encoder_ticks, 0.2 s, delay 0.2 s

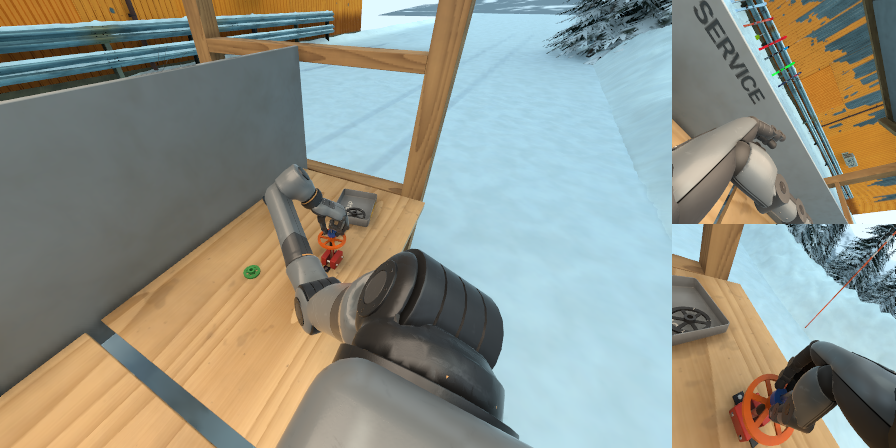R joints 31 16 45 69 -46 -112 100, 393 -618 147, 0 0 -100, -87 -50 -1, 19, tips 16 23 124, 24 58 124, 6 59 124, -14 43 56. L joints 10 61 35 121 98 -59 99, 533 321 628, 31 -95 10, -92 -27 30, 96, tips 17 13 122, 29 -106 123, 6 -107 125, -18 -107 121. Torso joints 782. Base. Head -62 41. Camera 91 -73 706, 36 -67 -65, -88 -47 0
2398,2230,2565,2828,1526,779,3181,19,16,23,124,24,58,124,6,59,124,-14,43,56,2164,2745,2449,3430,3161,1377,3170,96,17,13,122,29,-106,123,6,-107,125,-18,-107,121,782,0,0,2048,1346,2509

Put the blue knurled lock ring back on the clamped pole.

2599,2291,2831,2585,1349,734,3496,4,20,45,118,25,51,122,6,51,120,-13,43,56,2165,2745,2449,3428,3163,1376,3168,96,17,13,122,29,-106,124,6,-107,125,-18,-107,121,781,0,0,2047,1346,2509
